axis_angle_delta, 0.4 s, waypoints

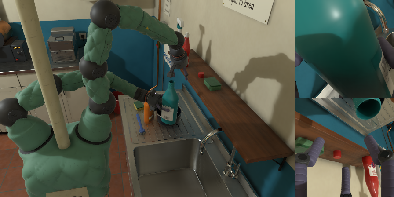R 213 -602 1428, 36 -31 -88, 27 94 -22, 69. L 197 -565 1237, -68 -74 0, -74 68 0, 96. Camera -785 -225 1970, 82 -16 -55, -19 -98 0

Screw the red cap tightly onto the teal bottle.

right position: 6.1 -8.1 0.6; rotation: -0.30 0.47 0.83 47.5; gripper: 6.1
left position: 0.0 0.1 0.2; gripper: 6.6
